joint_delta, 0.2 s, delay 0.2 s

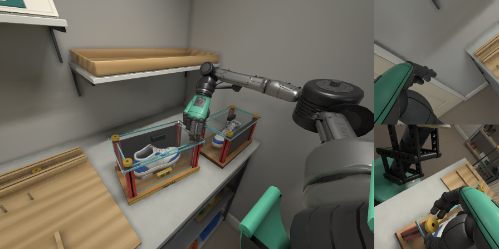R joints 127 72 -123 78 133 -102 -109, 425 -414 178, 0 -2 -100, -44 90 -1, 36, tips 15 22 124, 24 72 125, 6 72 125, -10 40 66, -21 40 58. L joints 93 74 -33 96 80 -107 15, 443 427 421, 0 1 -100, -100 0 0, 96, tips 15 12 123, 21 -106 124, 4 -106 125, -13 -107 122, -28 -104 102. Torso joints 240. Base. Head -42 26. Camera 127 -61 495, 61 -60 -52, -66 -75 9

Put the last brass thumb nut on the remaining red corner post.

R509499511496501482511499t500500500i500500500m500500501r500500499l501499501 B500500500
